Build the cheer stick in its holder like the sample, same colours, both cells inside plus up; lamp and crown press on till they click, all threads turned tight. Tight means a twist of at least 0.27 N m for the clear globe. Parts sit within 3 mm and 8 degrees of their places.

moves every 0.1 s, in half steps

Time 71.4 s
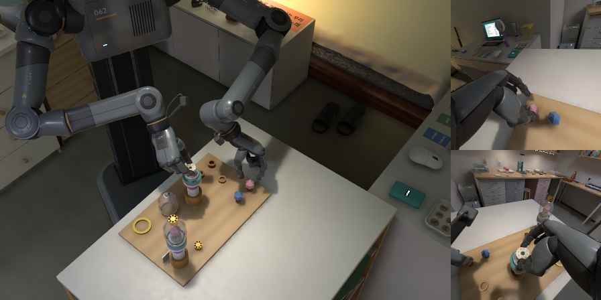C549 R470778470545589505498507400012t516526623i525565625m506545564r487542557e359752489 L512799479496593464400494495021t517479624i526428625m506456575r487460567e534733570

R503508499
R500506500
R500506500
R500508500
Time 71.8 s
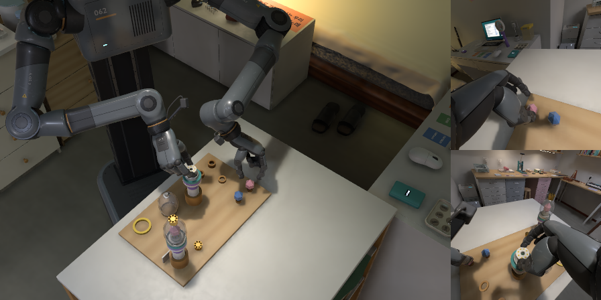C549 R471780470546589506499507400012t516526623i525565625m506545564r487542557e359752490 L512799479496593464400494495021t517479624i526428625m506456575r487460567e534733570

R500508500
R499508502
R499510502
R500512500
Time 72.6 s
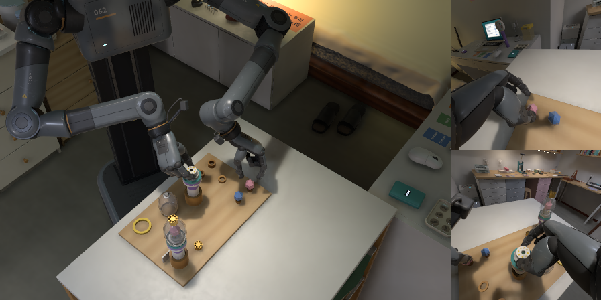C549 R471783470547588505499506400012t518526623i525564624m506545564r487542557e359753491 L512799479496593464400494495021t517479624i526428625m506456575r487460567e534733570

hold
hold
hold
R500514500t503521494i498478492r500501499
R499510502t502519495i498480493
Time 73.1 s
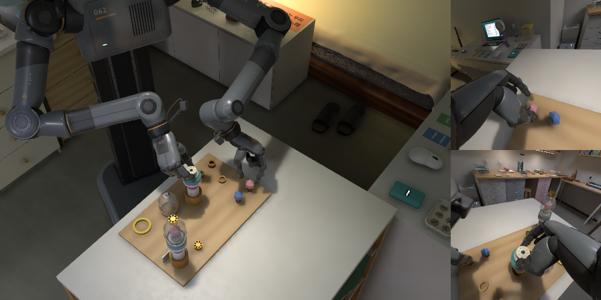C549 R470783470547588505499506400012t518526623i525564624m506545564r486542557e358753491 L512799479496593464400494495021t517479624i526428625m506456575r487460567e534733570

R500508500t502518495i498482493
R500504500t502517496i498483494
R500502500t503516496
R499502502t502512497i499488496
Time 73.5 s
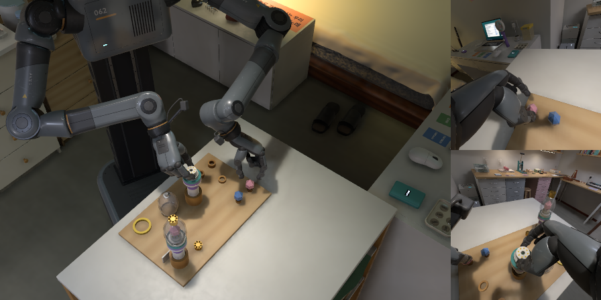C549 R470782470546589505499507400013t518525623i525564624m506545564r486543556e359753491 L512799479496593464400494495021t517479624i526428625m506456575r487460567e534733570

R499502502t501505499i500496499
Rt500499500i500501500
Ri500501500
R500502500t500498500i500501500
Rt500498500i500502500
Rt500496500i500503500
Ri500503500
Rt500498500i500503500m500499504r500499503
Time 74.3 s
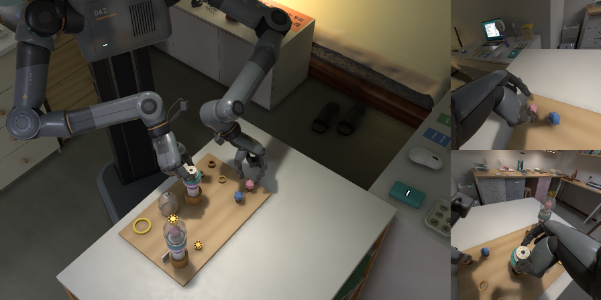C549 R470783470546589506499507400020t518521623i526569625m506545564r486543556e359753491 L512799479496593464400494495021t517479624i526428625m506456575r487460567e534733570

Rm500499507r500499505
R500498500t499501500m500498507r500499505
R500492500i500501500m500500506r500499505
R500484500t500503500i500498500m500500505r500498506
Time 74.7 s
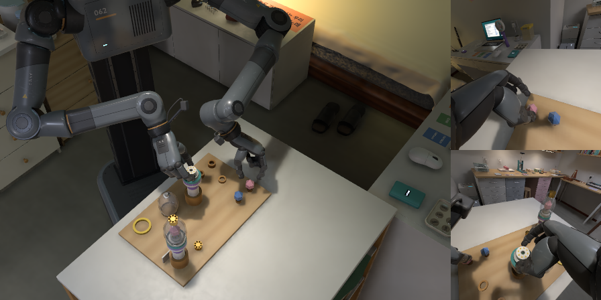C549 R470782470546589506499507400020t517521623i526571625m506543571r487542562e359753491 L512799479496593464400494495021t517479624i526428625m506456575r487460567e534733570

R500480500t500508500i499492500e504490491
R500478500t500501500i500499500
R500482500t500506499i499494499m500500499r500501500
R500488500t500502500i500497500m500500501r500500501
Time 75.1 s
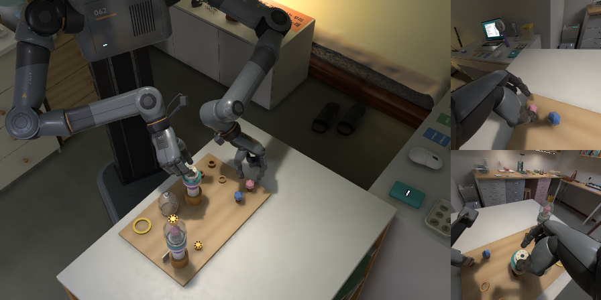C549 R470778470546589505499507400014t517525623i525567625m506543574r487540566e359752489 L512799479496593464400494495021t517479624i526428625m506456575r487460567e534733570

Rt500503500
Rt500503501i500497501m500500501
Rt500503500i500496500
Rt500504500i500495500
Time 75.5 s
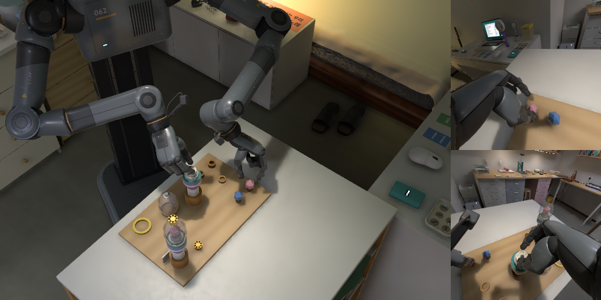C549 R470777470546589506499507400008t517529624i525563625m506543575r487540567e359751489 L512799479496593464400494495021t517479624i526428625m506456575r487460567e534733570

Rt500505500i500494500
Ri500495500
Rt500504500i500494500
Rt500505500i500494500
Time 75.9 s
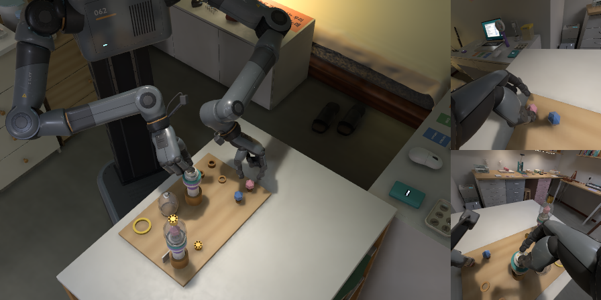C549 R470777470546589506499507400000t517534624i524556625m506543575r487540567e360751489 L512799479496593464400494495021t517479624i526428625m506456575r487460567e534733570

Rt500505500i500495500
Rt500505500
Rt500505500
R500504500t500502499i500496499
